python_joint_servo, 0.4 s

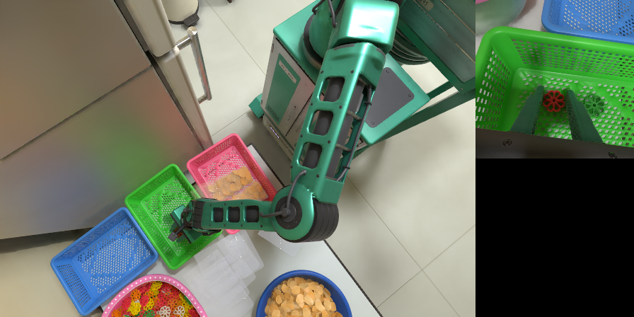R joints -42 99 -44 81 -17 -24 -127, 965 72 24, 55 1 -84, 2 -100 0, 38. Camera 709 133 1088, -11 -15 -98, -81 58 0
arm.servo_j([-0.733, 1.720, -0.769, 1.412, -0.296, -0.422, -2.215])
arm.gripper.move(0.038)

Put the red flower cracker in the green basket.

arm.servo_j([-0.731, 1.721, -0.770, 1.409, -0.297, -0.419, -2.215])
arm.gripper.move(0.057)
